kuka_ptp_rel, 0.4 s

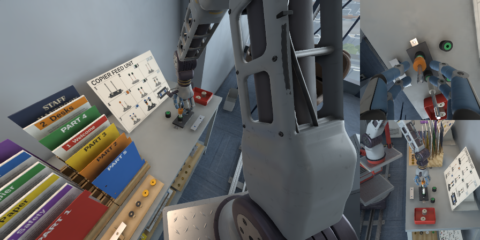R joints -8 32 109 0 38 -20, 820 76 100, 1 0 -100, 88 47 1, 40, tips 18 -28 147, 18 28 147, -18 28 146, -18 -28 147. Torso joints 363. Head -9 47. Camera 307 177 574, 67 -11 -73, -16 -99 0

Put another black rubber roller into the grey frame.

PTP_REL {A1 -0.69, A2 -4.84, A3 -3.97, A4 -0.04, A5 8.78, A6 0.25}
GRIP(45.8)
SET_thumb({thumb_x 0.0, thumb_y -2.8, thumb_z -0.2})
SET_index({index_x 0.0, index_y 2.4, index_z 0.2})
SET_middle({middle_x 0.0, middle_y 2.7, middle_z 0.0})
SET_ring({ring_x 0.0, ring_y -2.6, ring_z -0.1})
